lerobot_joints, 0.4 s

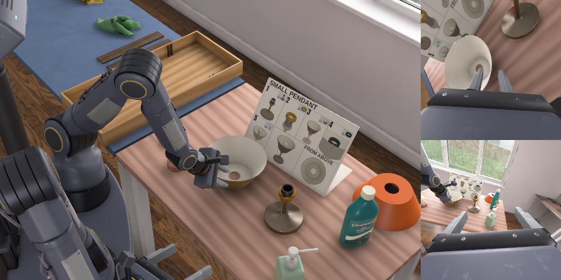R joints 64 -10 -9 150 71 79 2, 293 -260 338, 86 47 -17, 50 -80 34, 110. L joints -47 55 -36 125 48 -22 126, 470 147 115, 58 22 -78, -32 -82 -47, 34. Torso joints 503. Base. Camera 210 -896 1323, 15 70 -70, 98 -21 0
{"right_j1.pos": 64.4, "right_j2.pos": -9.7, "right_j3.pos": -9.1, "right_j4.pos": 149.6, "right_j5.pos": 71.3, "right_j6.pos": 79.0, "right_j7.pos": 1.9, "right_grip.pos": 100, "left_j1.pos": -46.7, "left_j2.pos": 55.0, "left_j3.pos": -35.7, "left_j4.pos": 125.1, "left_j5.pos": 47.5, "left_j6.pos": -21.6, "left_j7.pos": 126.1, "left_grip.pos": 31, "t1.pos": 502.6, "forward.pos": 0.0, "left.pos": 0.0, "turn_left.pos": 0.0}

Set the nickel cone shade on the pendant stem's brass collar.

{"right_j1.pos": 64.4, "right_j2.pos": -9.7, "right_j3.pos": -9.1, "right_j4.pos": 149.6, "right_j5.pos": 71.2, "right_j6.pos": 79.0, "right_j7.pos": 1.9, "right_grip.pos": 100, "left_j1.pos": -42.9, "left_j2.pos": 57.6, "left_j3.pos": -33.5, "left_j4.pos": 122.6, "left_j5.pos": 45.5, "left_j6.pos": -23.2, "left_j7.pos": 127.2, "left_grip.pos": 31, "t1.pos": 502.5, "forward.pos": -0.1, "left.pos": 0.0, "turn_left.pos": 0.0}
